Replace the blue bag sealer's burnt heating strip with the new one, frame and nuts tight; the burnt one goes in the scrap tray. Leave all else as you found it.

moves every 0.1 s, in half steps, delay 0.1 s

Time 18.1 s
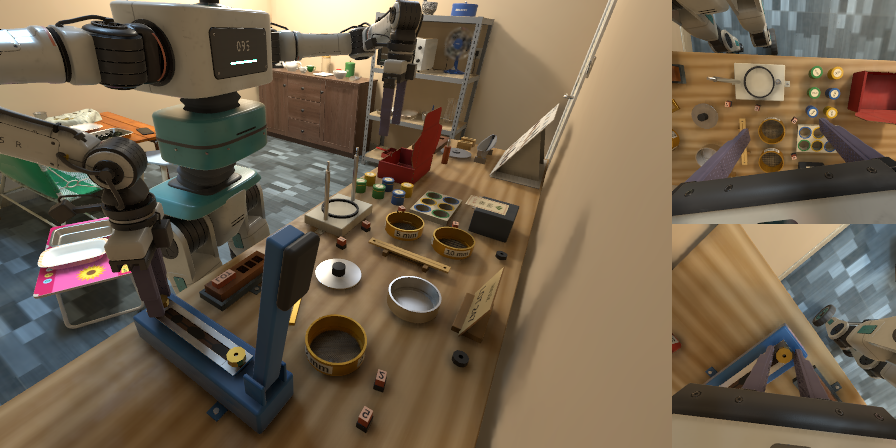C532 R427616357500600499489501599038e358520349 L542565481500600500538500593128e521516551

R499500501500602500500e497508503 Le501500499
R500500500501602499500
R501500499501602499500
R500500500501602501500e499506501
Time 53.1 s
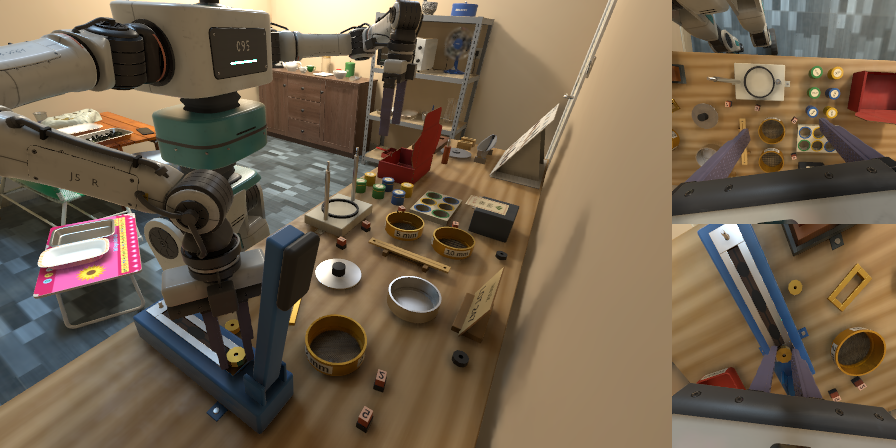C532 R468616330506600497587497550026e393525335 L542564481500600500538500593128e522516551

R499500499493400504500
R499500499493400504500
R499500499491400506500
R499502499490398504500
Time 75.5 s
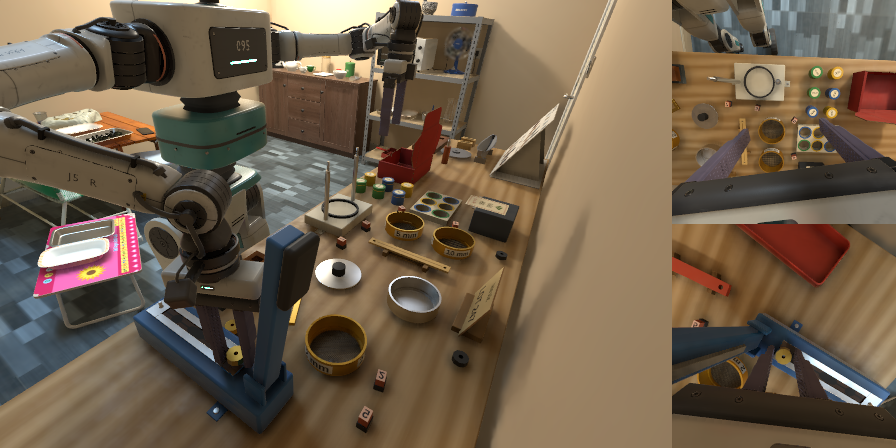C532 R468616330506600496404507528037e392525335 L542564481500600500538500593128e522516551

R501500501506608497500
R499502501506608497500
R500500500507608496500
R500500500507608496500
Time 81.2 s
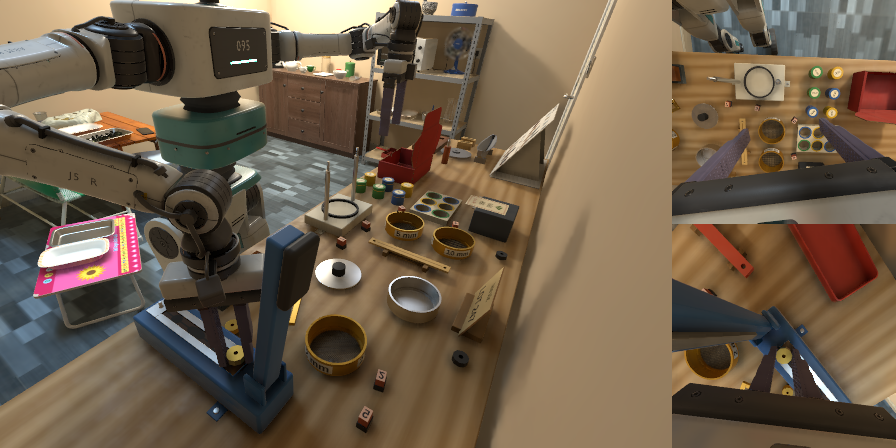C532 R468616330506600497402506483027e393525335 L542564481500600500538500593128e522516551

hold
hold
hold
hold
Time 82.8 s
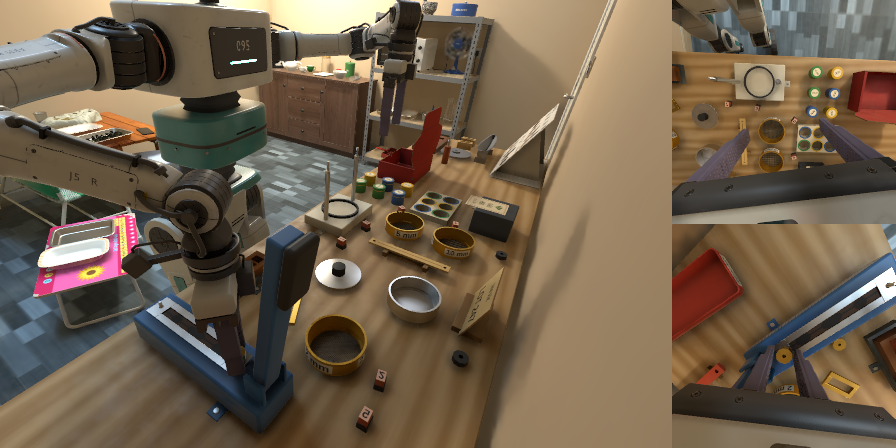C532 R468616330506600496487504599037e392525335 L542564481500600500538500593128e521516551

R500500500506602497500
R501500501507602496500
R500500500507602496500
R499500499506602497500e501492499
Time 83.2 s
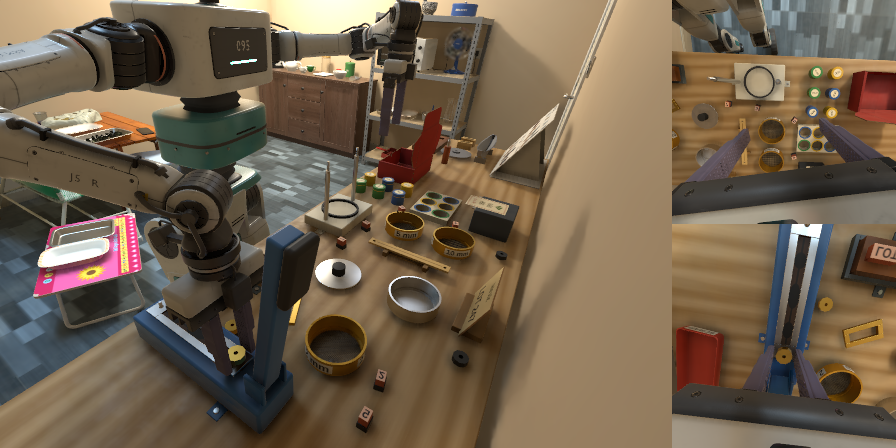C532 R468616330506600496561499579037e392526335 L542564481500600500538500593128e522516551

R499500499506602497500
R503498500506600494500
R499500501507600496500
R500500500507602496500
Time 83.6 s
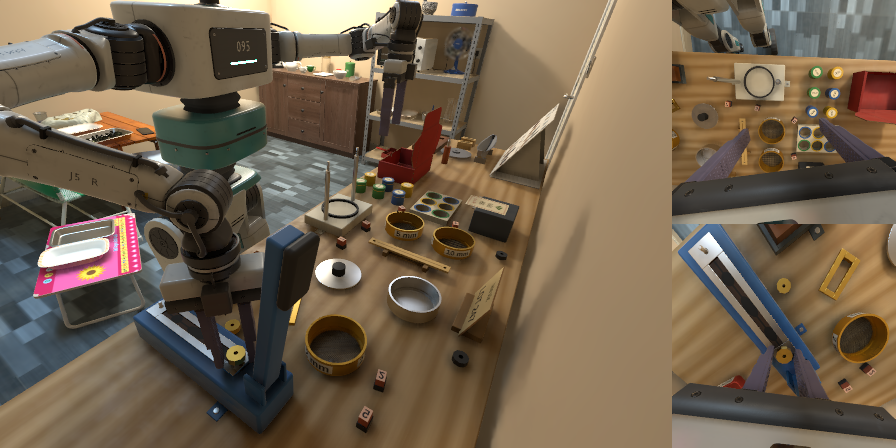C532 R468616330506600496599494513037e392525335 L542564481500600500538500593128e522517551

R500500500506602497500
R500500500506594497500
R500500500503558497500
R500502500501520499500
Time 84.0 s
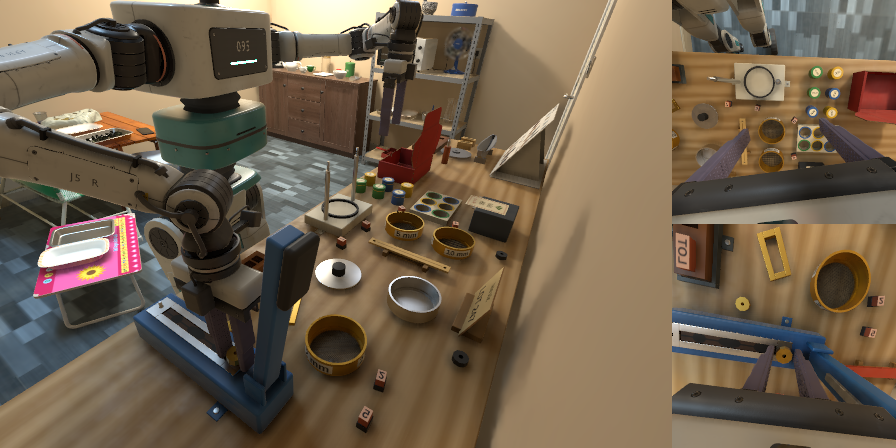C532 R468616330506600496583493445037e392526335 L542564481500600500538500593128e522517551

R500500500
hold
R500500500500500500486
hold
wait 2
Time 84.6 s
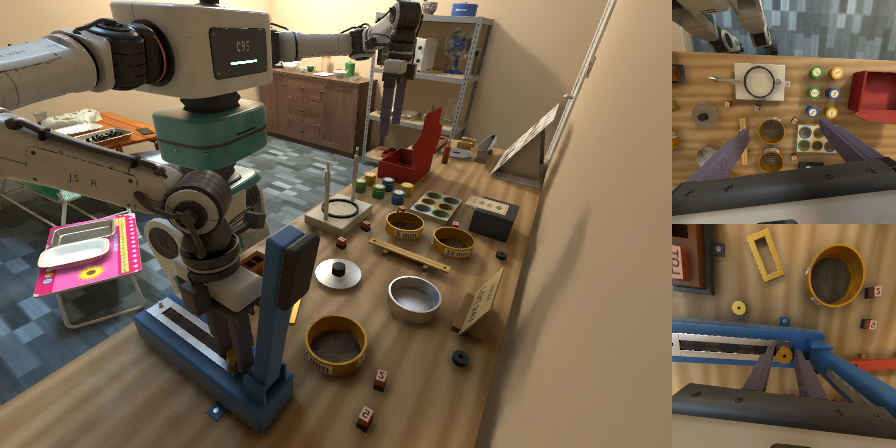C532 R468616330506600496581493442037e392526335 L542564481500600500538500593128e522517551

hold
hold
R500500500500492500500
R500500500497456503500
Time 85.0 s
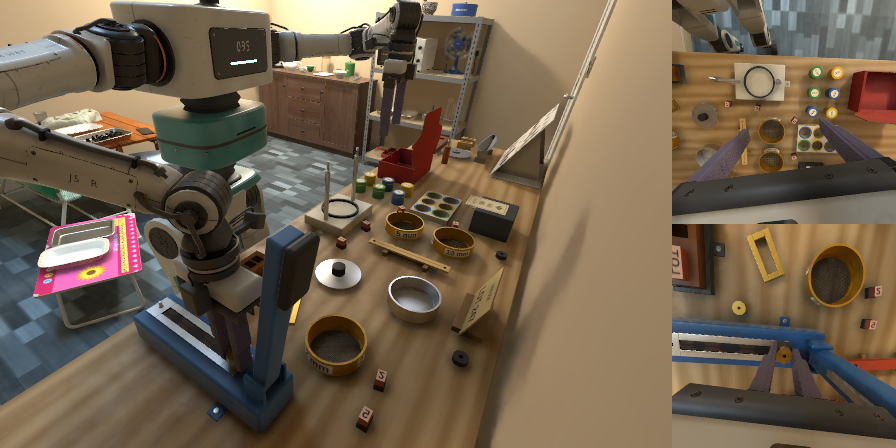C532 R468616330506600497581493442027e392526335 L542564481500600500538500593128e522517551

R500500500494420503500
R500500500494404503500
R500500500494400503500
R500500500491398503500e500492500
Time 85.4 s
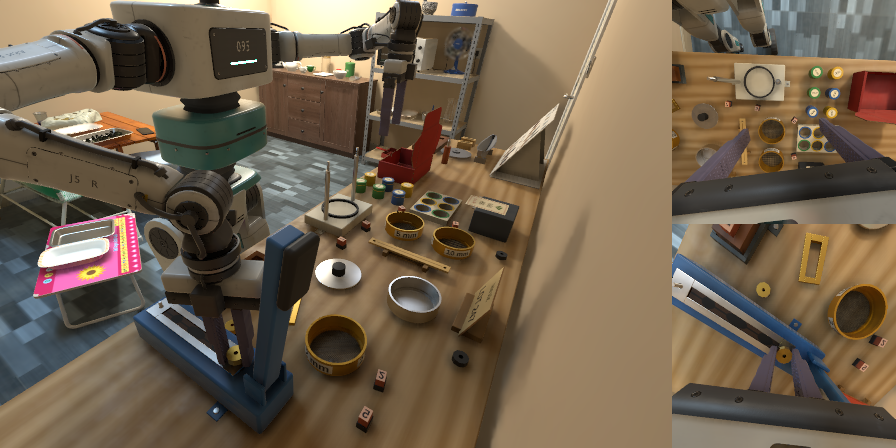C532 R468616330506600497600494499027e392526335 L542564481500600500538500593128e522517551

R499500501491398503500
R499500501494400503500
R499500501496400504500
R497500500494400506500
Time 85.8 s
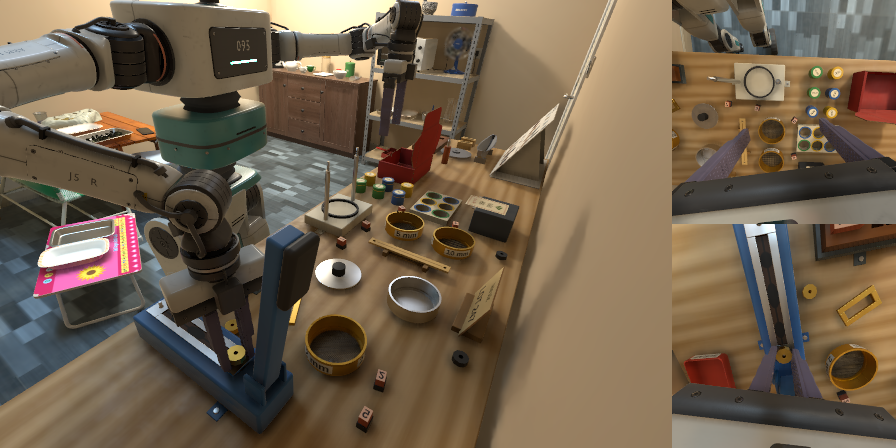C532 R468616330507600496572498569027e392525335 L542564481500600500538500593128e522516551

R497500500493400504500
R497500500493400504500
R499500499491400506500
R499500499491400506500
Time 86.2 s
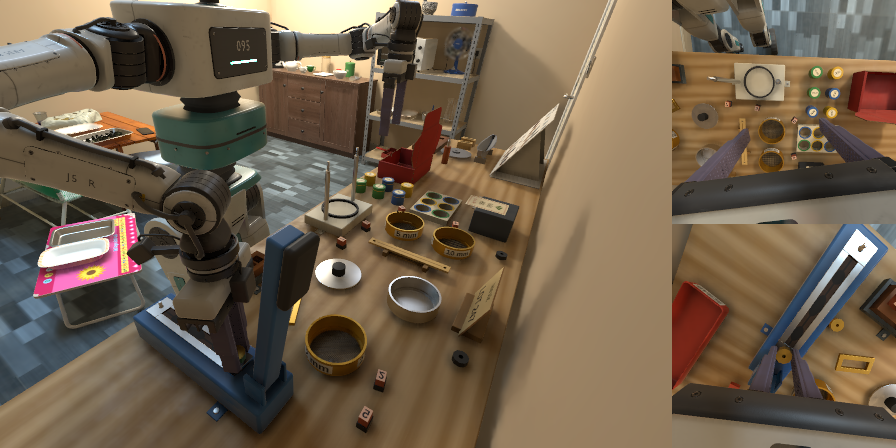C532 R468616330507600497503503600027e392525335 L542564481500600500538500593128e521516551

R499500499491400503500e501492499
R499500499491400503500
R499500499491400503500
R499500499491398503500
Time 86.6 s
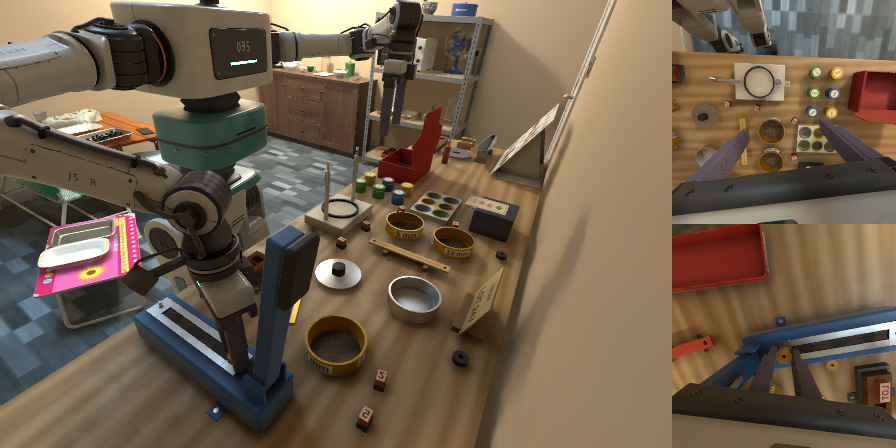C532 R468616330506600497433506574027e393525335 L542564481500600500538500593128e522517551

R499500499493406504500
R500496497497444503500
R500494497499480501500
R500494497
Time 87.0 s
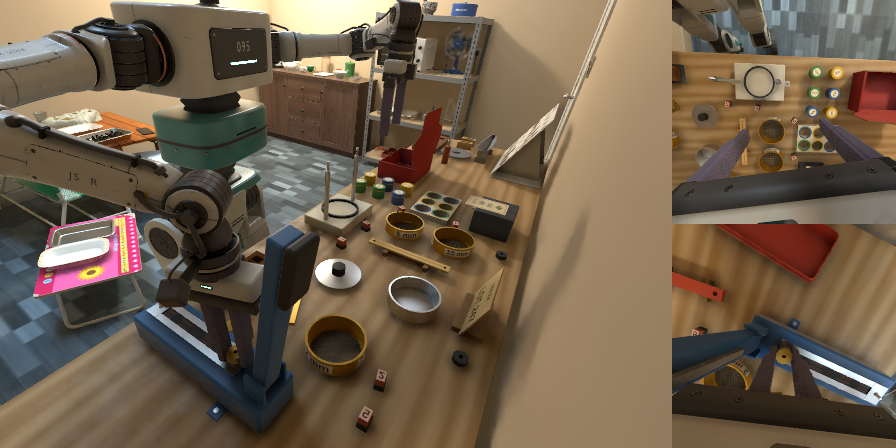C532 R468616330506600497404506527027e393525335 L542564481500600500538500593128e522517551

hold
hold
R501486499
R501474501
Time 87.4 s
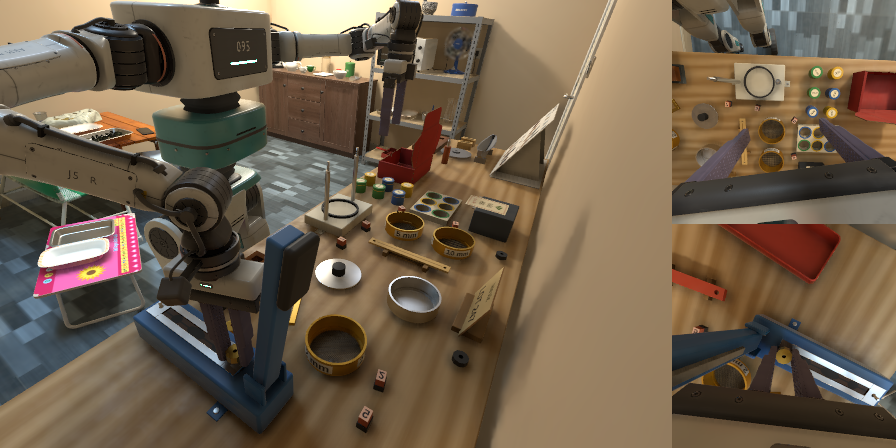C532 R468615330506600497404506526027e392525335 L542564481500600500538500593128e522517551

R503472514500506500500
R508476534501510501500
R515486555504514504500
R518496575506518506500
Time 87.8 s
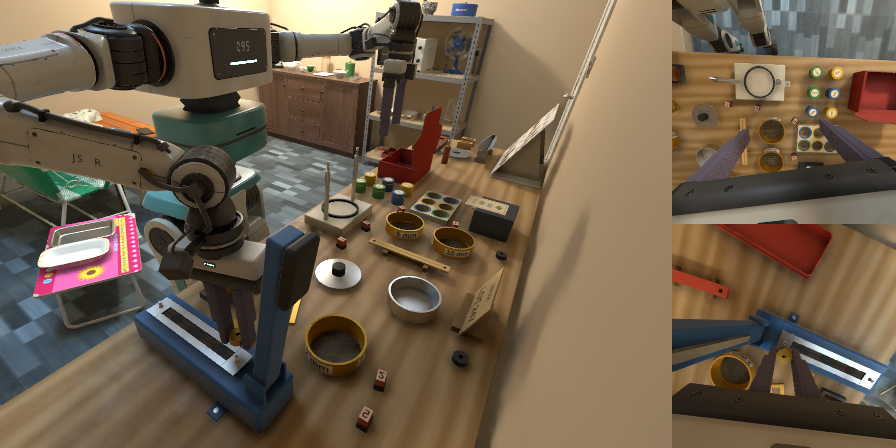C532 R469609335505600497405506532027e392524335 L542564481500600500538500593128e522517551

R519506582506522506500
R518514575506524506500
R512534552504522504500e540508500
R507554530501518501500e530510502
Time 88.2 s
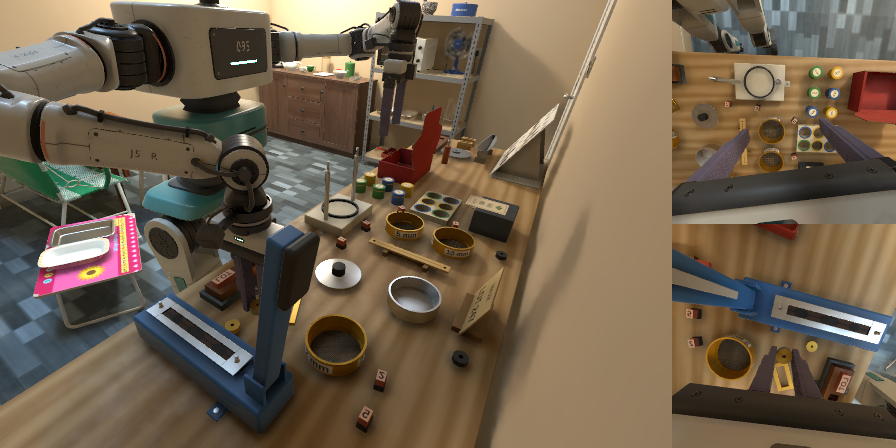C532 R473612352500600500412500547027e401526335 L542564481500600500538500593128e522517551

R503554511500512500500
R500548503500506500500
R500552500
R501558499
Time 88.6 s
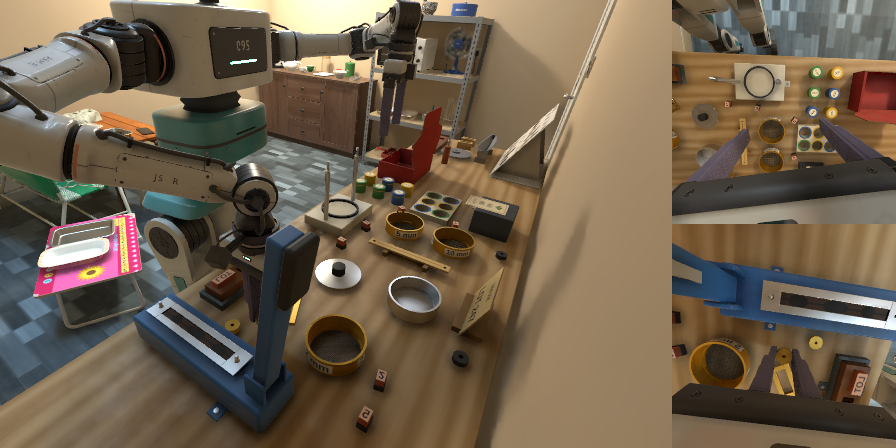C532 R474623354499600500416499554027e406528335 L542564481500600500538500593128e522516551

R501548499
R500532500
R499516501
hold
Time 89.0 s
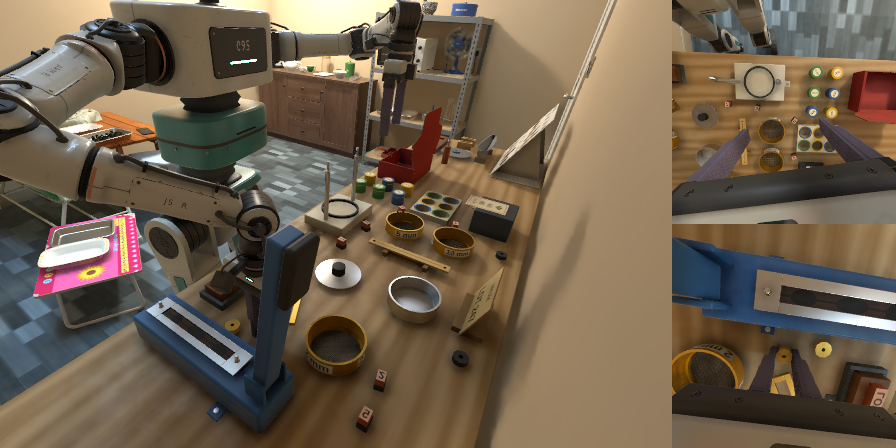C532 R474633354500600500416500554027e409532336 L542564481500600500538500593128e521516551

hold
hold
hold
R500500500500500500528
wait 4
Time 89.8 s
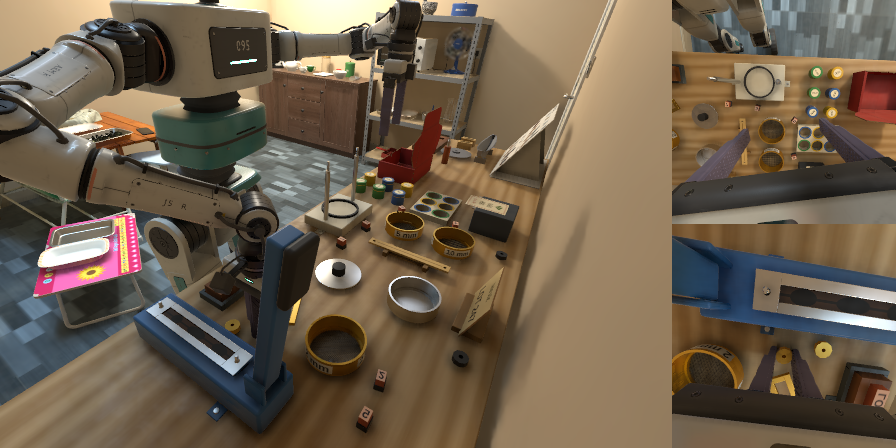C532 R474633354500600500416500554037e409532336 L542564481500600500538500593128e521516551

hold
R500488500
R500466500
R501442499
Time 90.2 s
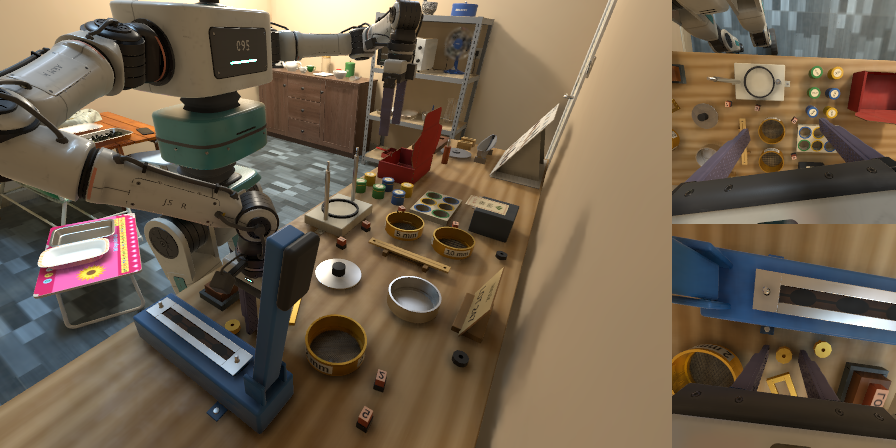C532 R474632354500600500416500554055e409532335 L542564481500600500538500593128e521516551

R500424500
R493422496500508500500
R482434490500520500500
R476456487500536500500
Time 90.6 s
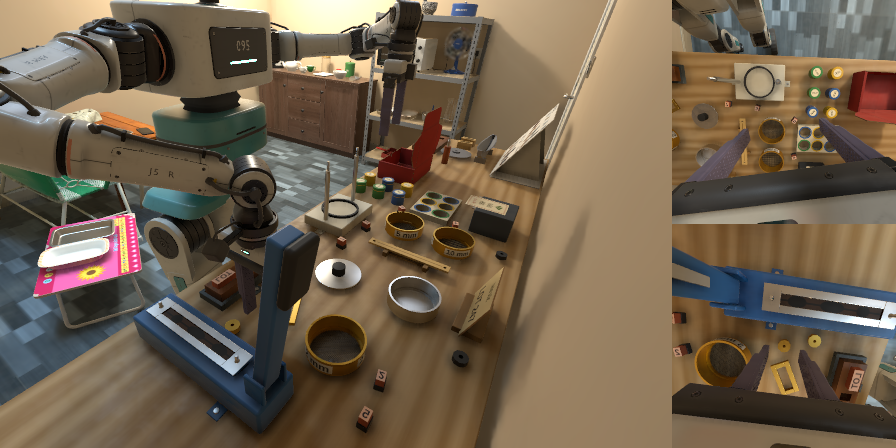C532 R473617354500600500417500556055e404527335 L542564481500600500538500593128e522516551

R475476486500556500500
R470490484501572501500
R463498480501578501500
R461500477500582500500
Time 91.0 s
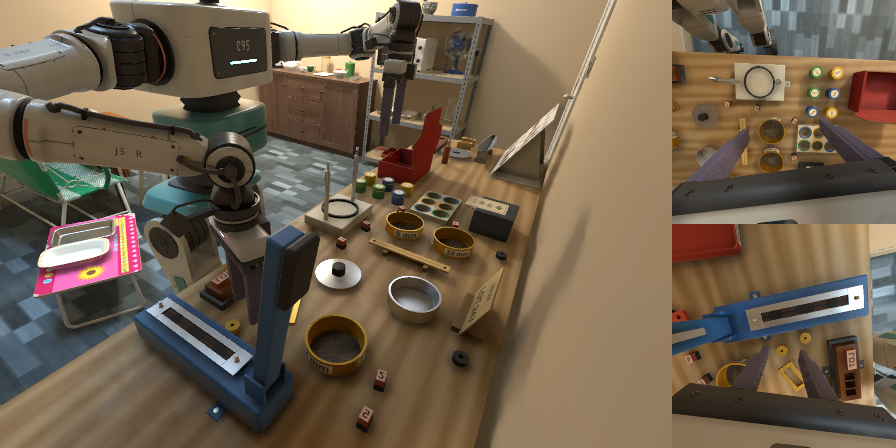C532 R467610351500600500446500584055e396525335 L542564481500600500538500593128e522516551

R456500476500588500500
R458500477501586501500
R462500479500576500500
R470502481500568500500
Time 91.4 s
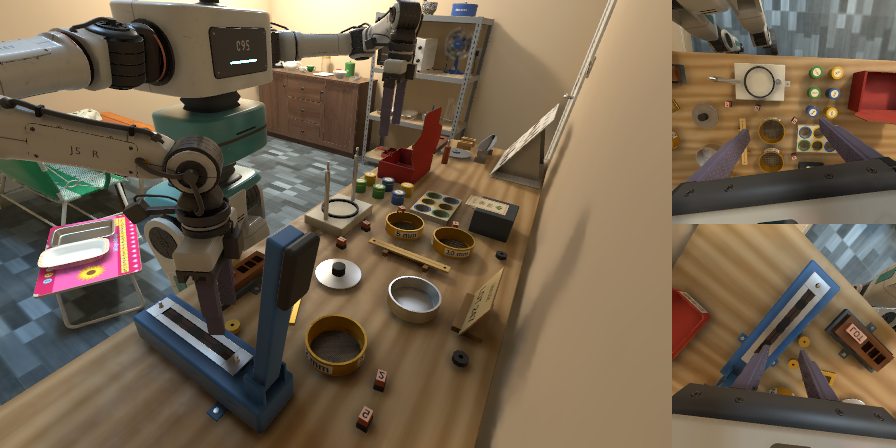C532 R458610345500600500508500600055e386524336 L542564481500600500538500593128e521516551

R479504487500560500500
R483514491501544501500
R483530491501524501500
R487536493
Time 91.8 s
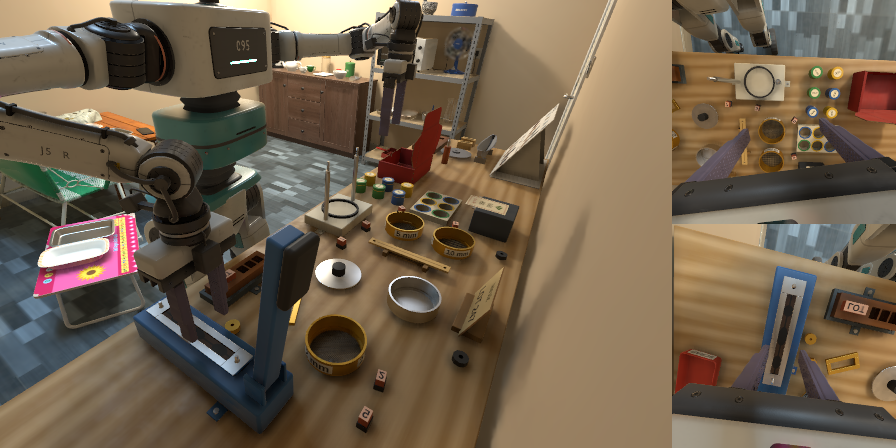C532 R453612342500600500551500586055e380523338 L542564481500600500538500593128e521516551

R496532496497502500500
R500522500
R501508501500500500500
hold
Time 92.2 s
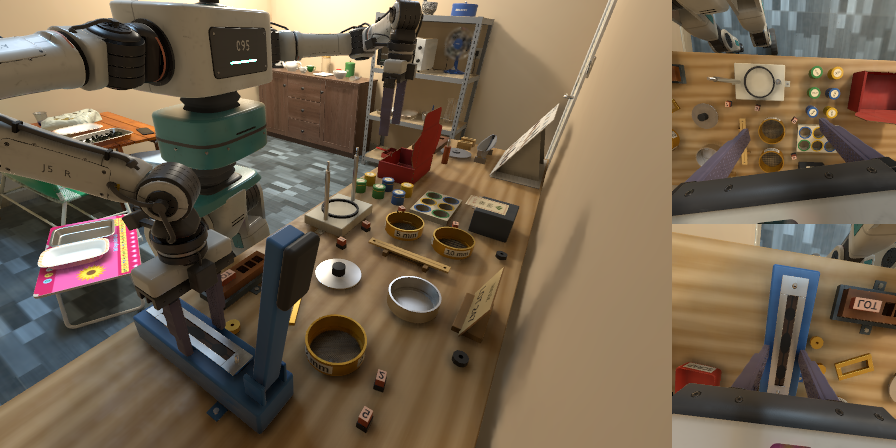C532 R451618341500600499554501584055e381523338 L542564481500600500538500593128e521516551

R499500499
hold
R500500500500500500481 L500494500
hold
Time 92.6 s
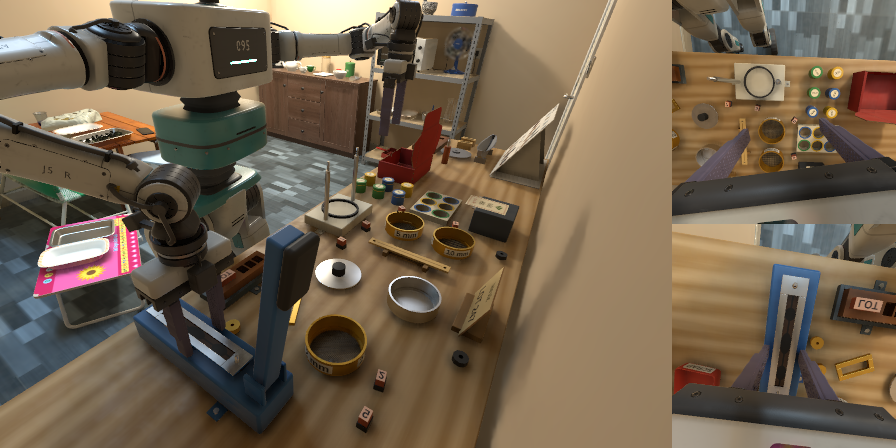C532 R451619341500600500554500584055e381523338 L542564481500600500538500593128e521516551

L500498500
hold
hold
hold
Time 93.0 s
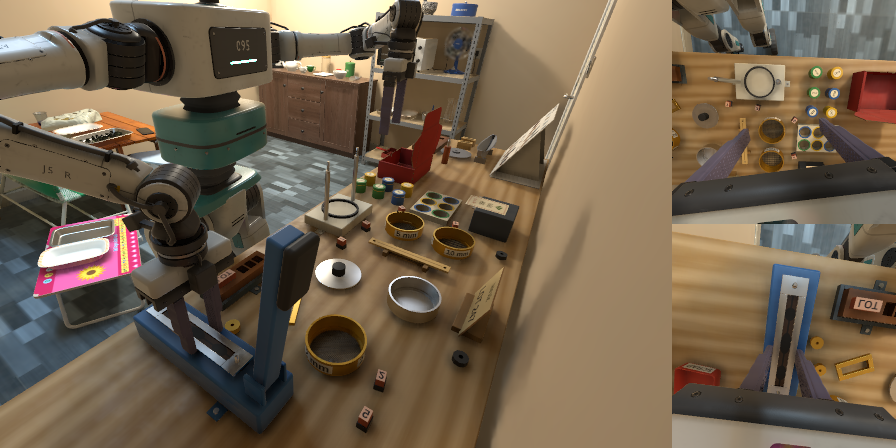C532 R451619341500600500554500584042e381524338 L542564481500600500538500593128e522516551

R500488500
R500468500
R494456494
R487458482
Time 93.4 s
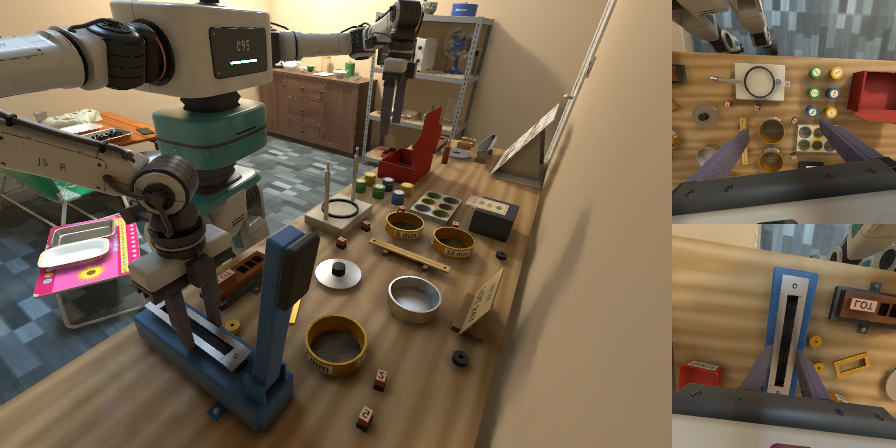C532 R451614341500600500554500584042e380523338 L542564481500600500538500593128e522516551

R475472460
R462488439
R455500432
R457510433
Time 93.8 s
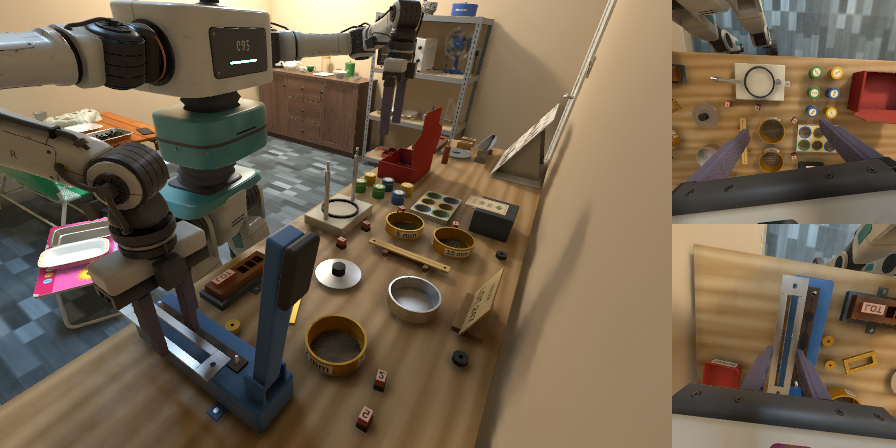C532 R444609331500600500554500584042e374520340 L542564481500600500538500593128e522516551

R466526449
R480546472
R492556489
R499550496
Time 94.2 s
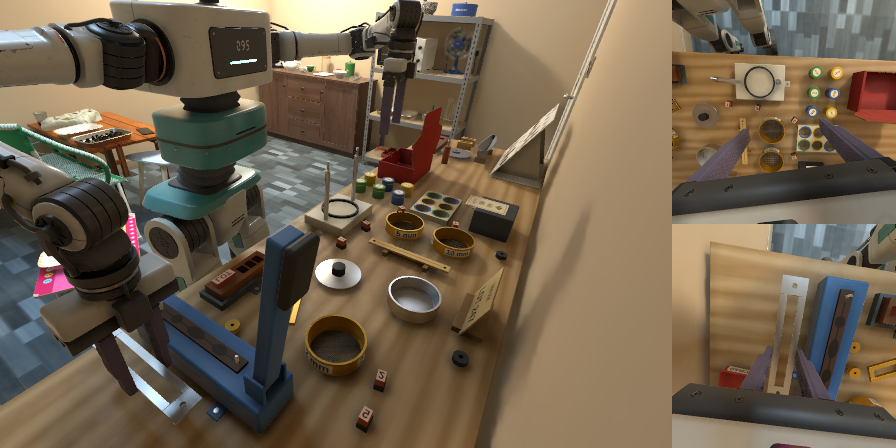C532 R438617322500600500554500584042e371520341 L542564481500600500538500593128e522516551

R500548500
R500556500
R499554501
R500540500
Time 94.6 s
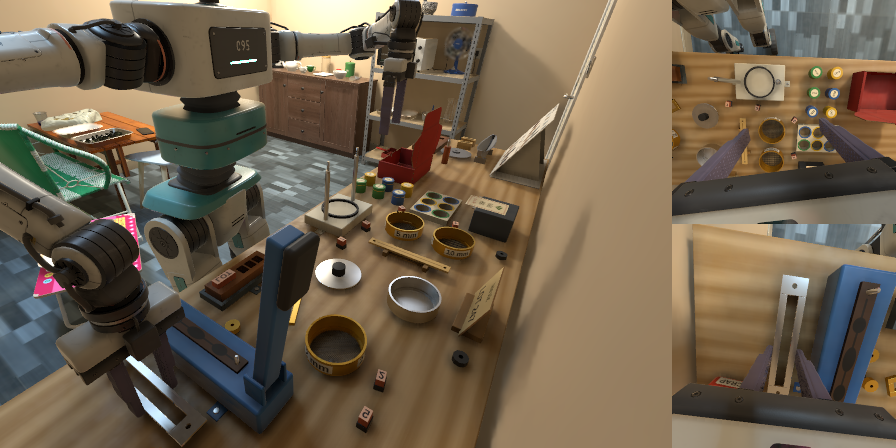C532 R438629321500600500554500584042e376522339 L542564481500600500538500593128e522516551

R500524500
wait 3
R500500500
hold
hold
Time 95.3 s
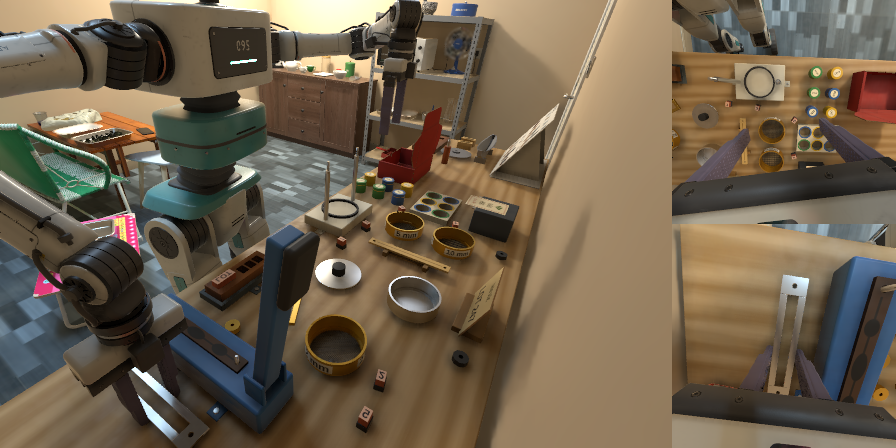C532 R438633321500600500554500584042e378524339 L542564481500600500538500593128e522516551

hold
L500494500
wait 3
R500500500500500500510
hold
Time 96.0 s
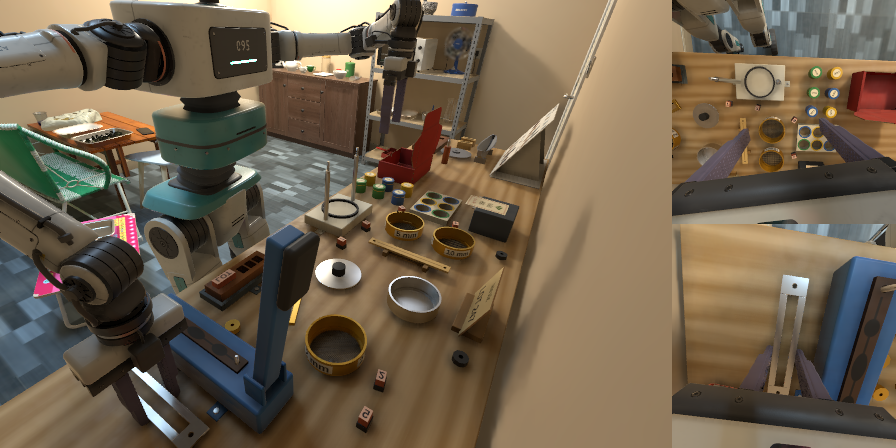C532 R438633321500600500554500584042e378524339 L542563481500600500538500593128e522516551

hold
hold
R500494500
R500476500
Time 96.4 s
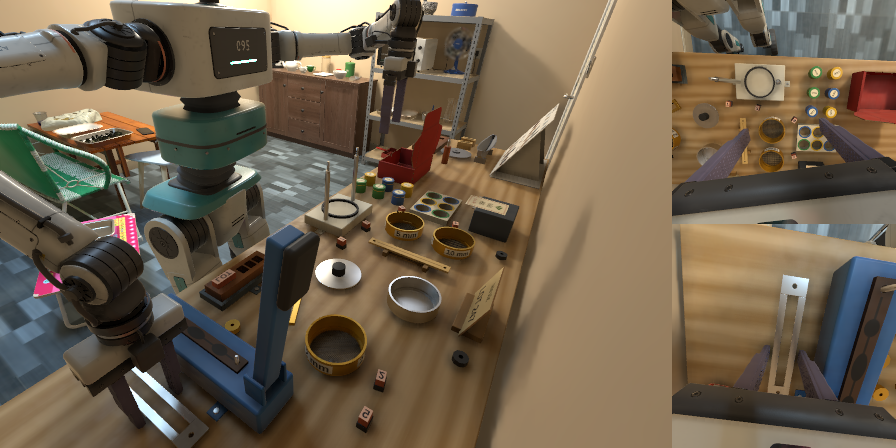C532 R438633321500600500554500584052e378524339 L542563481500600500538500593128e522516551

R501456501
R501436501
R500422503
R497424517
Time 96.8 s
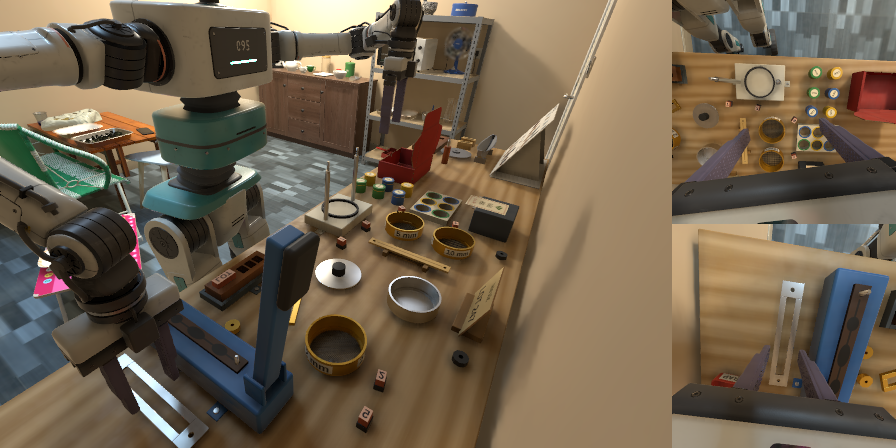C532 R438622321500600499554500584052e374521340 L542563481500600500538500593128e522516551

R493438535
R490462558
R487484575
R487496586
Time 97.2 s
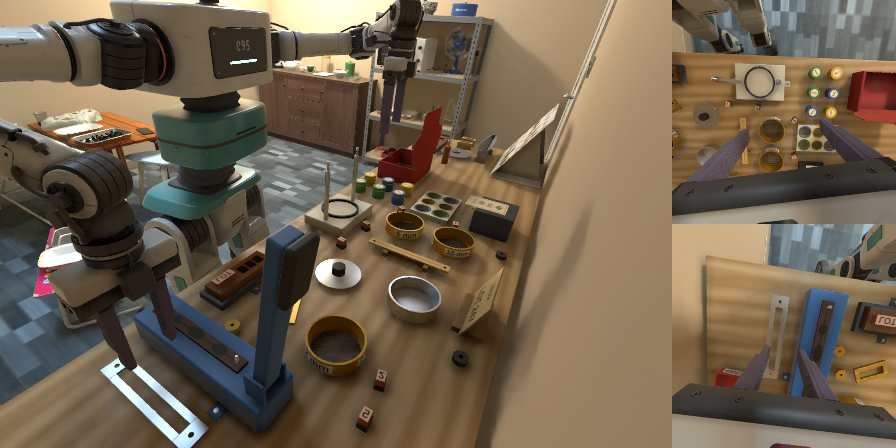C532 R436610331500600499554500584052e367517343 L542563481500600500538500593128e522516551

R485502588
R487506578
R491512562
R494530540
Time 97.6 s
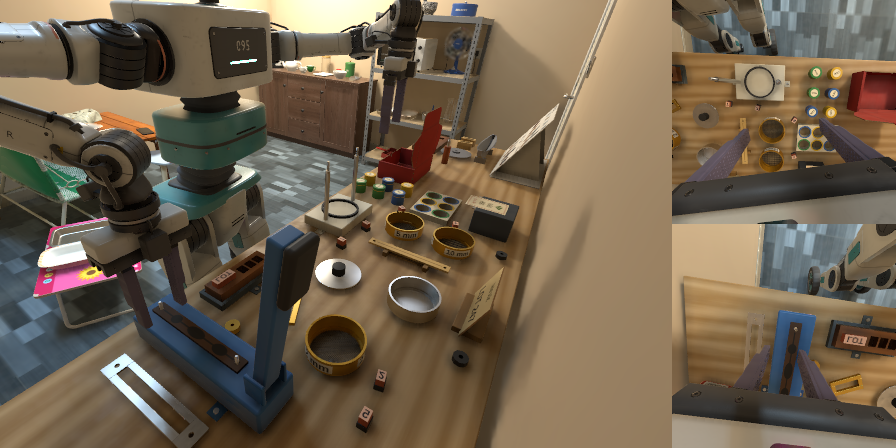C532 R433611349500600499555501584052e364515345 L542563481500600500538500593128e522516551

R497542520
R499538507
R499526501
R500512500
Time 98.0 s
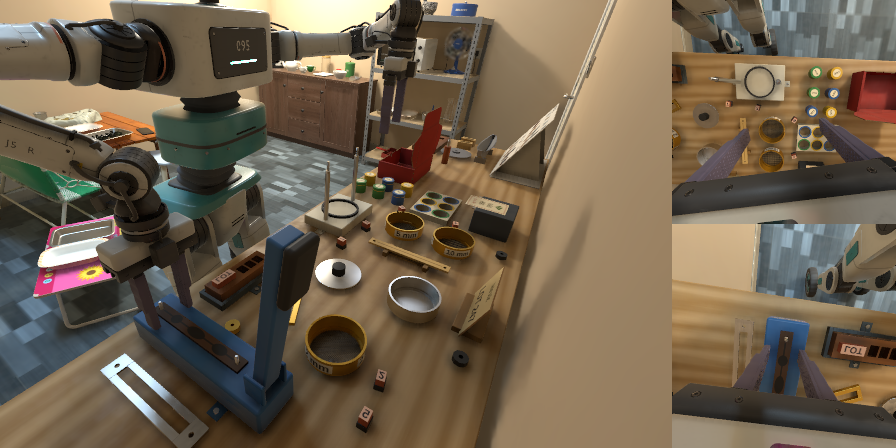C532 R433619353500600500554500584052e366516344 L542563481500600500538500593128e522516551

R500504500
hold
hold
R501498499500500500460
hold
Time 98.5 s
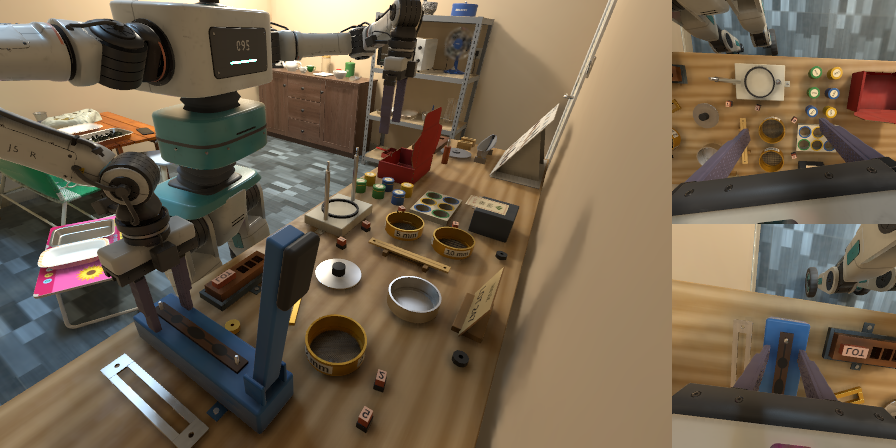C532 R433620353500600500554500584052e367516343 L542563481500600500538500593128e522516551

R500500500
hold
hold
hold
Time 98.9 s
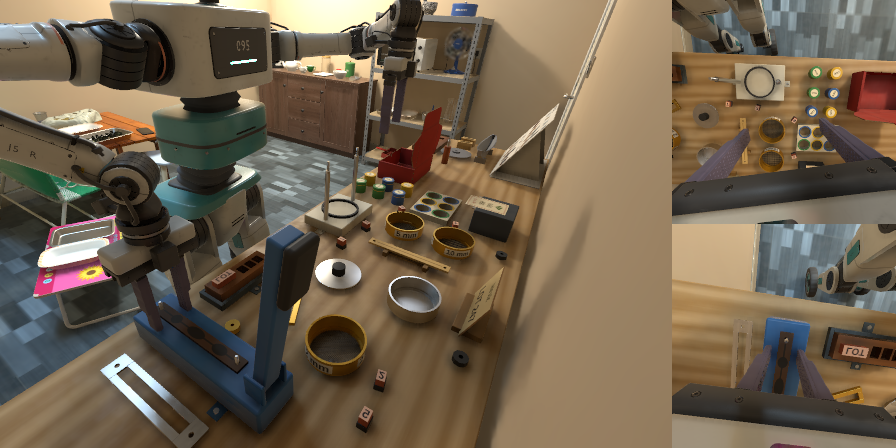C532 R433620353500600500554500584035e367517343 L542563481500600500538500593128e522516551

hold
hold
R500494500
R500472500e483500508
R501448499
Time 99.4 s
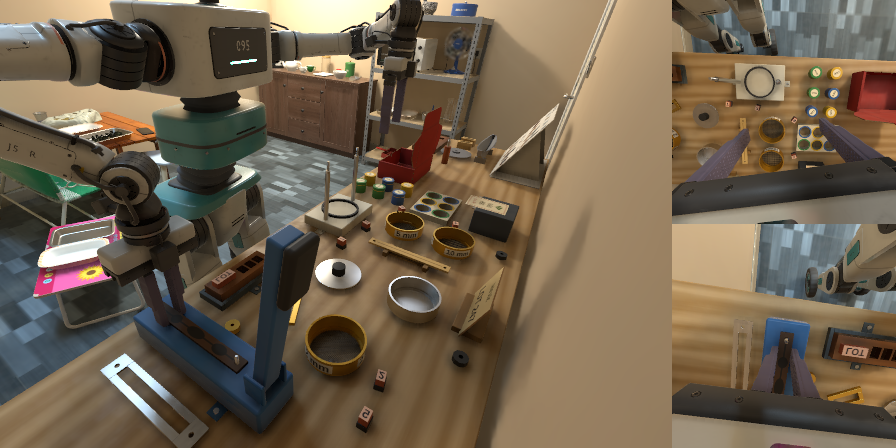C532 R433619353500600500554500584023e367516343 L542563481500600500538500593128e522516551

R500438497 L500500500
R496442490
R490462467
R489482443500502500500
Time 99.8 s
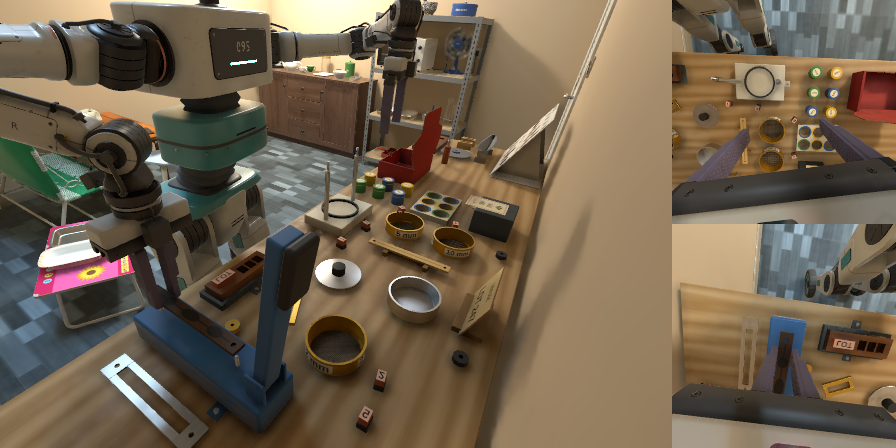C532 R432607352500600500554500584023e361515347 L542563481500600500538500593128e522516551

R502494419500504500500
R516500403500504500500
R529502398500504500500
R536500397497504500500
